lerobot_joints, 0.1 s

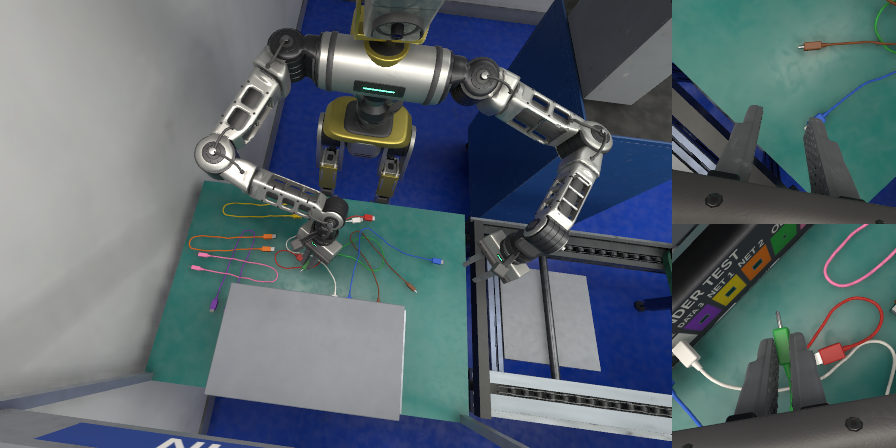R joints 79 26 -98 104 51 -92 114, 473 -116 116, 40 -27 -88, -53 -85 1, 11. L joints 60 73 -59 106 91 -77 -25, 444 314 190, 19 -28 -94, -82 -57 0, 34. Torso joints 455. Base. Camera 666 -42 971, -35 -1 -94, -14 99 4
{"right_j1.pos": 79.1, "right_j2.pos": 26.2, "right_j3.pos": -98.1, "right_j4.pos": 104.3, "right_j5.pos": 50.8, "right_j6.pos": -92.2, "right_j7.pos": 113.7, "right_grip.pos": 10, "left_j1.pos": 60.0, "left_j2.pos": 72.7, "left_j3.pos": -58.5, "left_j4.pos": 105.8, "left_j5.pos": 91.1, "left_j6.pos": -76.7, "left_j7.pos": -25.4, "left_grip.pos": 31, "t1.pos": 454.6, "forward.pos": 0.0, "left.pos": 0.0, "turn_left.pos": 0.0}

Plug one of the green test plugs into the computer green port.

{"right_j1.pos": 79.6, "right_j2.pos": 37.2, "right_j3.pos": -100.4, "right_j4.pos": 107.8, "right_j5.pos": 46.9, "right_j6.pos": -79.9, "right_j7.pos": 97.4, "right_grip.pos": 0, "left_j1.pos": 60.0, "left_j2.pos": 72.6, "left_j3.pos": -58.5, "left_j4.pos": 105.8, "left_j5.pos": 91.0, "left_j6.pos": -76.8, "left_j7.pos": -25.3, "left_grip.pos": 31, "t1.pos": 454.7, "forward.pos": 0.0, "left.pos": 0.0, "turn_left.pos": 0.0}
